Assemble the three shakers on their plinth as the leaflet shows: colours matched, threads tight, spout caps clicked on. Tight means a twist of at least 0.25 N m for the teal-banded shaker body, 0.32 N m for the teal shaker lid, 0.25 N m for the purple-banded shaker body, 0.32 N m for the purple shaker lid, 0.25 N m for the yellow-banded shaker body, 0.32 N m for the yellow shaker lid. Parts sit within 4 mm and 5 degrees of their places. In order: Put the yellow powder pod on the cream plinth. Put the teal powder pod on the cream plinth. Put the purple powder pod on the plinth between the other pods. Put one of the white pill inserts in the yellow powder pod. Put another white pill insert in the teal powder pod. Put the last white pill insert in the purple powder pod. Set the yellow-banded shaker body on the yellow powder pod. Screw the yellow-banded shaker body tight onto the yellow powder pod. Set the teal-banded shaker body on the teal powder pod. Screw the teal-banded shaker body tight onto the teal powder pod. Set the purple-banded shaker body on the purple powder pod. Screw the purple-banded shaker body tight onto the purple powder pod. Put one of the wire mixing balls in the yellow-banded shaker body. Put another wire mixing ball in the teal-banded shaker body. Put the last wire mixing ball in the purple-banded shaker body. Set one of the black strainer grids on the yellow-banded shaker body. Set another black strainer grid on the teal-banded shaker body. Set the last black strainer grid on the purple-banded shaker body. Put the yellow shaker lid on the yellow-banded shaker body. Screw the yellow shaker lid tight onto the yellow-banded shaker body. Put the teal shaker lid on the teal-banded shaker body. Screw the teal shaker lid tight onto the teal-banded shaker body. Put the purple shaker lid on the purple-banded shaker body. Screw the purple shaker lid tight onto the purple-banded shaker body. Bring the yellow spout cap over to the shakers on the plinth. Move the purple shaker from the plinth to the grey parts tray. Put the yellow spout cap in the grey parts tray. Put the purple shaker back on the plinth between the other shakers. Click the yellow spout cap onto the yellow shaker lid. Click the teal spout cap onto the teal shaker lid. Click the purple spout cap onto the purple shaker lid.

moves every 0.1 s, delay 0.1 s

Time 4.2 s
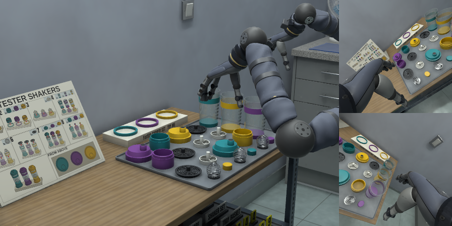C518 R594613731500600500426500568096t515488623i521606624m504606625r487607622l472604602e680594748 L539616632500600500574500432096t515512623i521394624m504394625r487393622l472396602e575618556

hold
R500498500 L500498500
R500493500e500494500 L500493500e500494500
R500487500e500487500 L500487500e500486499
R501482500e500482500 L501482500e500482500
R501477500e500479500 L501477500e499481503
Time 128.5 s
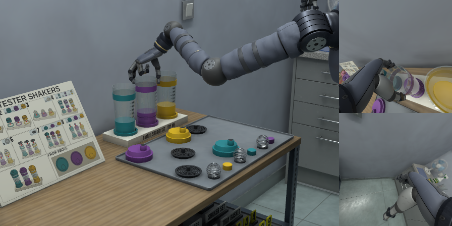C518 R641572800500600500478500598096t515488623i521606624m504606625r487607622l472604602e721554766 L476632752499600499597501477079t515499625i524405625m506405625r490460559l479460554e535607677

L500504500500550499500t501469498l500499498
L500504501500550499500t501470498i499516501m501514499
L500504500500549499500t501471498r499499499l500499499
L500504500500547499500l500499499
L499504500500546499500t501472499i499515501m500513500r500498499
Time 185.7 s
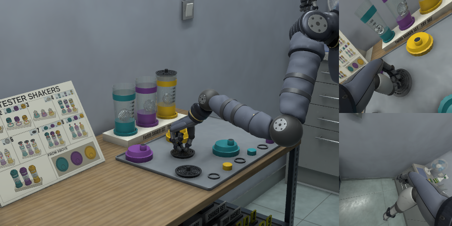C518 R641572801500600500478500598096t515488623i521606624m504606625r487607622l472604602e721554766 L510676688500600500589500454004t515465624i524446625m506446625r490459559l479460553e583634614

L498485502e490495499
L492474507500498500500e482494503
L484465512500497500500r500499499l500499499
L476458518500496500500
L472454522500495500500
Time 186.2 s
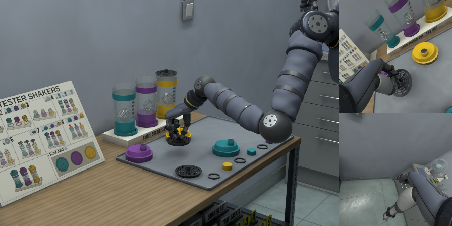C518 R641572801500600500478500598096t515488623i521606624m504606625r487607622l472604602e721554766 L503661693500600500590500457004t515465624i524446625m506446625r490458557l478458551e571631618

L471452523500494500500r500499499
L470452522499494500500
L470452522499494500500
L471452522500495500500
L471452522500495500500e461467527
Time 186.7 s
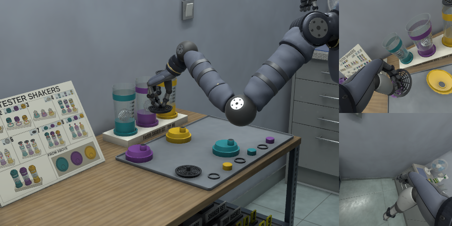C518 R641572801500600500478500598096t515488623i521606624m504606625r487607622l472604602e721554766 L487635705501600499594499467004t515465624i524446625m506446625r490457556l478458551e547621635

L469454524500494500500e462461527
L465461528500493501500e465458529
L462471530500493501500t500489496m499506497e470456529
L465482526501494501500t500487496i498505498m499507497
L470491522501494501500t500486495i498506498m500508497
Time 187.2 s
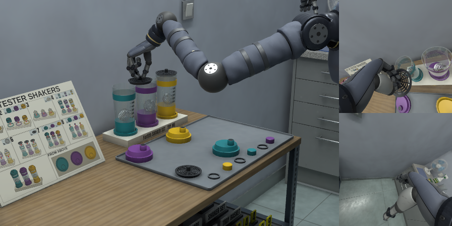C518 R641572801500600500478500598096t515488623i521606624m504606625r487607622l472604602e721554766 L468617719501600499598499479004t515465624i524446625m506446625r490457556l478458551e530598650

L474495520501495500500t500486495i498507497m500508496
L476496518501496500500
L480497516501496501500
L487499513
L495500508500500501500
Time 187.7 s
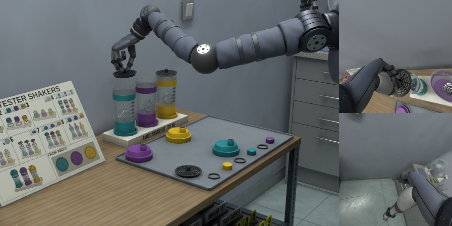C518 R641572801500600500478500598096t515488623i521606624m504606625r487607622l472604602e721554766 L456614727501600500599499487003t515465624i523446625m506446625r490457556l478458551e527591663

Lt500488496i499506498m500507497
Lt499491497i499505499m500506498
hold
Lm499506497
hold
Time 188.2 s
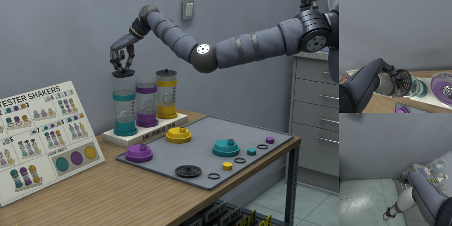C518 R641572801500600500478500598096t515488623i521606624m504606625r487607622l472604602e721554766 L456614728500600499599500487004t515465624i524446625m507446626r490457556l478458551e527591664

L500500501
L501500501
hold
hold
L500500500
L500501500
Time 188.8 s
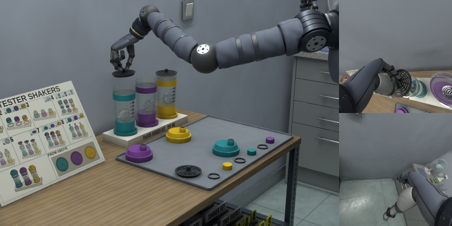C518 R641572801500600500478500598096t515488623i521606624m504606625r487607622l472604602e721554766 L456615728500600499599500487004t515465624i523446625m506446626r490457556l478458551e527592664

L501505499502500500500
L502509498504500500500
L502512498505500498500
L501514499505499497500
L501515500503499497500
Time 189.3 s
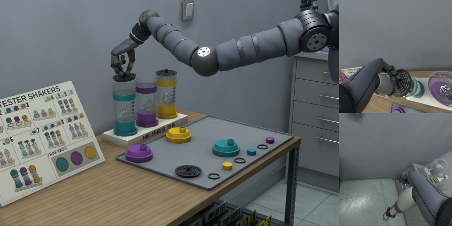C518 R641572801500600500478500598096t515488623i521606624m504606625r487607622l472604602e721554766 L457620728503600506599498487004t515465624i523446625m506446626r490457556l478458551e528594660

L501513500502500497500
L500509500
L500504500
L497502498
L494502497499500501500
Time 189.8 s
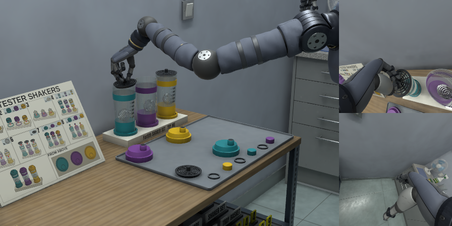C518 R641572801500600500478500598096t515488623i521606624m504606625r487607622l472604602e721554766 L456624728505600508599496487004t515465624i523446625m506446626r490457556l478458551e528596660

L496502498498500503500
L501502500498500506500
L503501501497500507500
L504501501497500506500
L504502502498500504500
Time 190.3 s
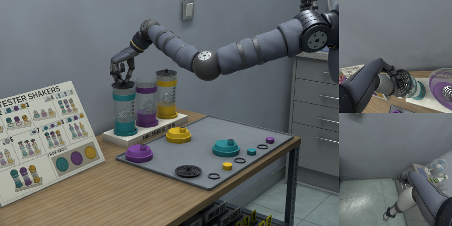C518 R641572801500600500478500598096t515488623i521606624m504606625r487607622l472604602e721554766 L456625728496600503599504487004t515465624i523446625m506446626r490457556l478458551e528596658

L502504501
L501503501
hold
hold
hold
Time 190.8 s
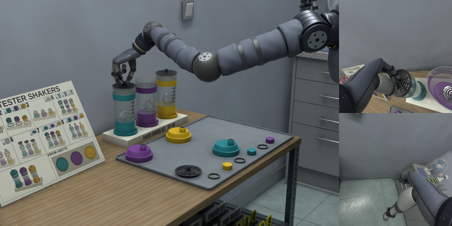C518 R641572801500600500478500598096t515488623i521606624m504606625r487607622l472604602e721554766 L457627728495600503599506487004t515465624i523446625m506446626r490457556l478458551e529597658

hold
hold
L500499499
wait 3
Lt500495499i500502499m500503499
Lt500499500i500501500m500501500
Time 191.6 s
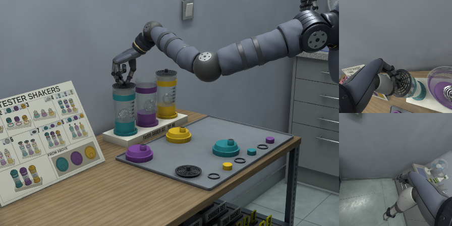C518 R641572801500600500478500598096t515488623i521606624m504606625r487607622l472604602e721554766 L457626728495600503599506487004t515465624i523446625m506446626r490457556l478458551e529597658

Lt500501500i500498500m500498500
Lt500502500i500497500m500497500
Lt500504500i500496500m500496500
Lt500507500i500490500m500489500r500501502l500501501
Lt500505500m500491499r500503503l500500503
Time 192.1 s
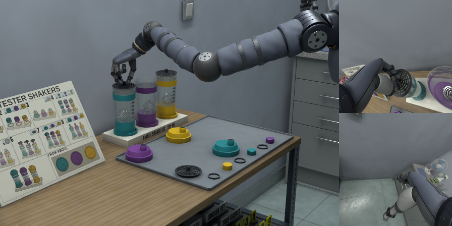C518 R641572801500600500478500598096t515488623i521606624m504606625r487607622l472604602e721554766 L457626728495600503599506487015t514470624i524441626m506440626r490458556l478458551e529597658

Lt500501500i500494500m500494499r500502506l500501504
Lm500499500r500501504
Lr500500503l501502505
L500496500499500498500r500500502l501502503
L499489500498500495500r500500502l501501503
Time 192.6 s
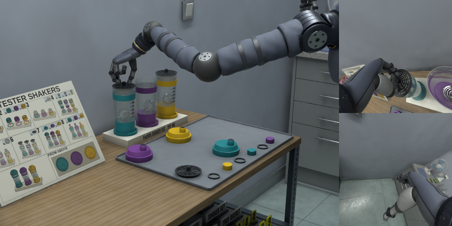C518 R641572801500600500478500598096t515488623i521606624m504606625r487607622l472604602e721554766 L457626728495600502599505487022t514472624i524435626m506434626r490460562l478460557e529596659

L504483492498500495500r500500502
L515480480499501498500r500500502e500497480
L523484471499502500500t501502501i500498500m500498500r500500502l500500501e506512471
L525494466500502500500e511523471
L525503465500502499500t500502500e515529473
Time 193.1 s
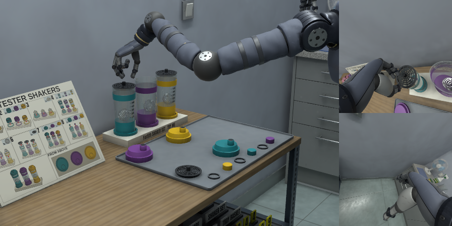C518 R641572801500600500478500598096t515488623i521606624m504606625r487607622l472604602e721554766 L463618719500600500599501485024t515472625i524434626m506434626r490460565l479461559e530600650

L526512463499503499500
L529524459499503500500
L531532455499502500500
L532534454499502499500
L532534454500503499500
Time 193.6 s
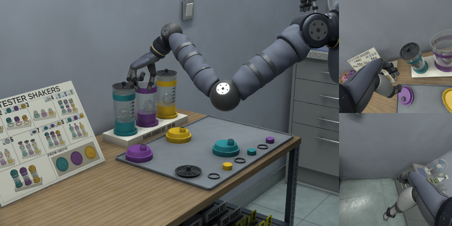C518 R641572801500600500478500598096t515488623i521606624m504606625r487607622l472604602e721554766 L479629697500600500598501481026t515474624i524433626m506433626r490460566l479461560e548621633

L532535455500503500500e549526463
L532535456499503500500
L532534456499503499500
L533534456500502499500
L533534456500502500500
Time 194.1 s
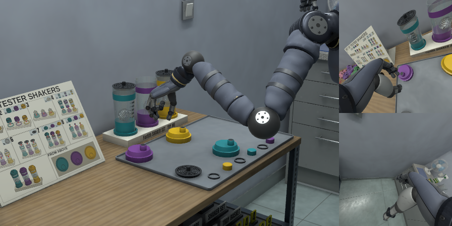C518 R641572801500600500478500598096t515488623i521606624m504606625r487607622l472604602e721554766 L496647673500600500597500475026t515474624i524433626m506433626r490460566l479461560e577632615

L532534456500503500500
L531533457500503500500
L526528464
L518519474500501499500
L510511485499501499500
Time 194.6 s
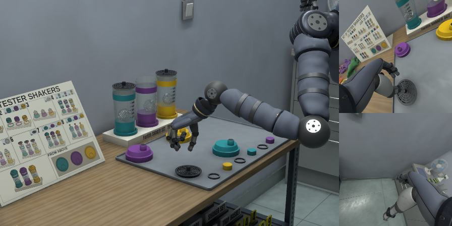C518 R641572801500600500478500598096t515488623i521606624m504606625r487607622l472604602e721554766 L512664651500600500596500471026t515474624i524433626m506433626r490460566l479461560e605631605

L504505495
hold
hold
L500500500
L500505500
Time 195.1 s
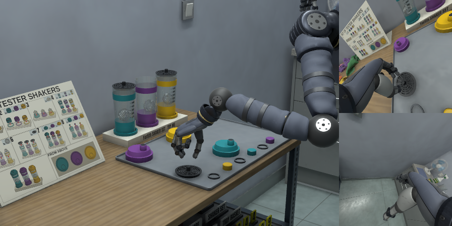C518 R641572801500600500478500598096t515488623i521606624m504606625r487607622l472604602e721554766 L514666649500600500596500471026t515474624i524433626m506433626r490460566l479461560e606630604

L499513500
L499518500501500500500
L500518500
L501515500
L500511500
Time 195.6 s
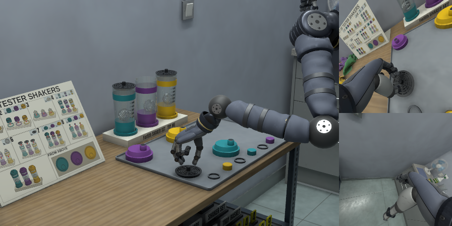C518 R641572801500600500478500598096t515488623i521606624m504606625r487607622l472604602e721554766 L513674649500600501596500470026t515474624i524433626m506433626r490460566l479461560e608632606

L500507500t500495500i500506500m500506500
L500505499
L500503499t500495500i500506500m500506500
Lt500496500i500506500m500506500
Lt500496500i500506500m500506500
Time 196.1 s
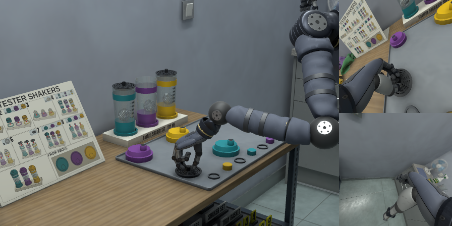C518 R641572801500600500478500598096t515488623i521606624m504606625r487607622l472604602e721554766 L513677649500600501596500471013t515468624i524440626m506440626r490460566l479461560e609633607

Lt500496500i500506500m500506500
Lt500495500i500507500m500506500
Lt500499499i499502499m500502499
Lt501493498i499504498m500503498r500500499l500500499
Lt502486495i498506497m500506496r500500497l500500497
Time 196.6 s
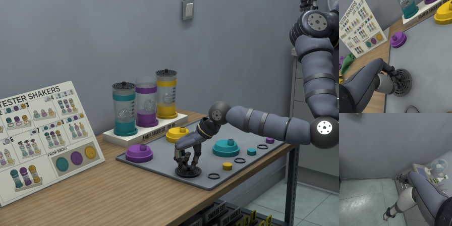C518 R641572801500600500478500598096t515488623i521606624m504606625r487607622l472604602e721554766 L513677649500600501596500471006t515467625i524445626m506445626r490460566l479461560e609633607

Lt502482494i498508497m499507496l501500497
Lr500500497
Li498510496m499508496r500500497l501499497
Lm500507497
Lr500500497l500500498
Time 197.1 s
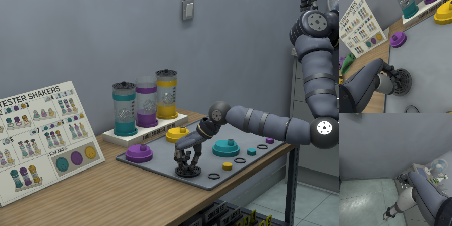C518 R641572801500600500478500598096t515488623i521606624m504606625r487607622l472604602e721554766 L513677649500600501596500471003t515464624i524445626m506447624r491460561l479460555e609633607

Lr500500497l500500498
hold
hold
L501493501499501501500r499499499l500499498
L502486505
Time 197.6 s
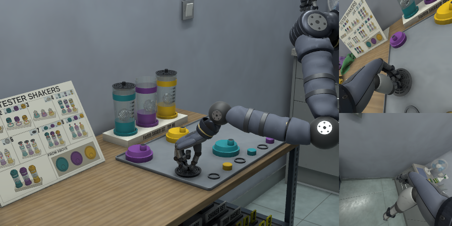C518 R641572801500600500478500598096t515488623i521606624m504606625r487607622l472604602e721554766 L513676649500600500596500470002t515464624i525445626m506447625r491460558l479460553e609633607

L508480517500502500500
L513476532500505500500i497510496m500506497r500499499l500499499
L516474545500507500500
L517474552500508499500e479505508
L515473555500508499500t502484494r500498499e465499503
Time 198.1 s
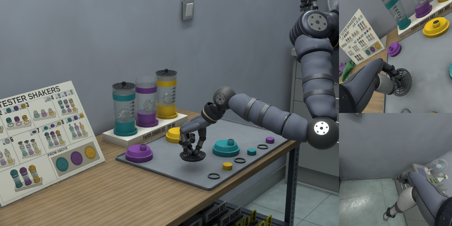C518 R641572801500600500478500598096t515488623i521606624m504606625r487607622l472604602e721554766 L519664664499600500593501462003t515464624i525445626m506447625r490459557l478458551e603634609

L512472556500509500500e456499507
L507471556500509500500
L503470555500509499500
L498469555500510499500
L492469555500511500500
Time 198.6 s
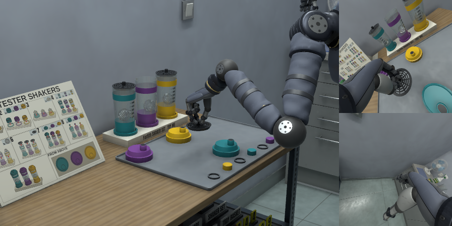C518 R641572801500600500478500598096t515488623i521606624m504606625r487607622l472604602e721554766 L524649695500600499585500448002t515463624i525445626m506447625r490457556l478458551e576635621

L486468553500510500500
L482468551501510500500
L477468549501510500500
L472469546500510500500
L466469543501510500500
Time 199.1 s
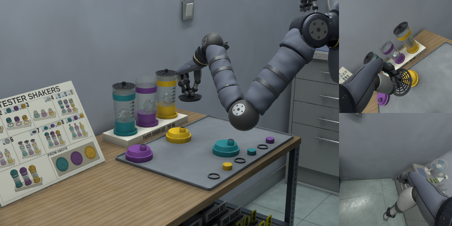C518 R641572801500600500478500598096t515488623i521606624m504606625r487607622l472604602e721554766 L514631723499600499574500432002t515463624i525445626m506447625r490457556l478458551e548625644

L462470541501510500500
L458474539501509500500
L454479537501509500500
L451484535502509500500i497511496m499505498
L451488531502508500500
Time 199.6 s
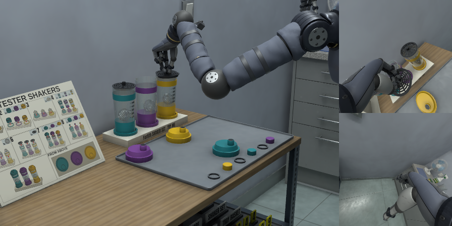C518 R641572801500600500478500598096t515488623i521606624m504606625r487607622l472604602e721554766 L491617744500600498560498420002t515463624i525445626m506447625r490457556l478458551e532605663

L462493523501507501500
L475496514501505501500
L489499508
hold
L501500501501500501500
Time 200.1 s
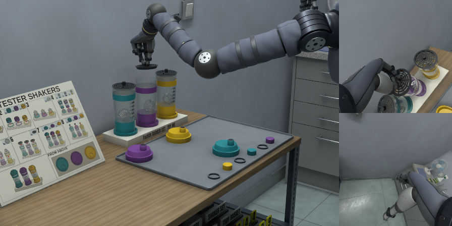C518 R641572801500600500478500598096t515488623i521606624m504606625r487607622l472604602e721554766 L476614753500600499553499415002t515463623i525445626m505447625r490457556l478458551e530598674

Li496512495
hold
hold
L500501501
L500501501
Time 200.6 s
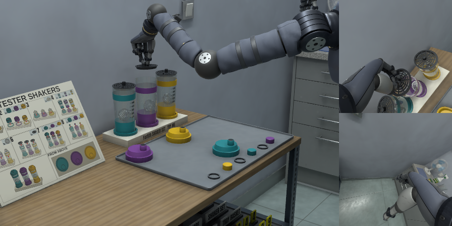C518 R641572801500600500478500598096t515488623i521606624m504606625r487607622l472604602e721554766 L476614753500600500553500415002t515463623i524445626m505447625r490457556l478458551e531599674

hold
hold
L500505498502500499500
L499510496503500497500
L499514496503500495500
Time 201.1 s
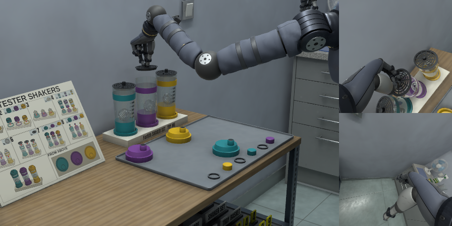C518 R641572801500600500478500598096t515488623i521606624m504606625r487607622l472604602e721554766 L476617752503600502553501415002t515463623i524445626m505447625r490457556l478458551e531600672

L500515498502500494500
L500515499500500495500
L500512500499500497500
L501508500
L500505500
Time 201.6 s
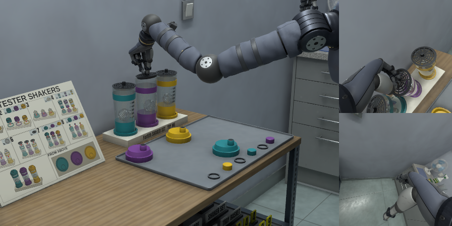C518 R641572801500600500478500598096t515488623i521606624m504606625r487607622l472604602e721554766 L477624752509600503553497415002t515463623i524445626m505447625r490457556l478458551e532602673

L497503501
L494502502
L496502502501500503500
L501502500503499505500t502486495i497513494
L503502498503499507500
